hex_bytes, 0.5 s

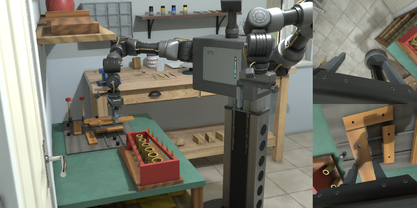R -232 626 1796, -1 100 0, -33 0 94, 41. L 322 376 1163, 0 100 0, -72 0 70, 110. Base. Camera 740, -1 29 96, 100 3 0

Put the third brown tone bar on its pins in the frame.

74624963A800800800B14800800800800800800000800800800
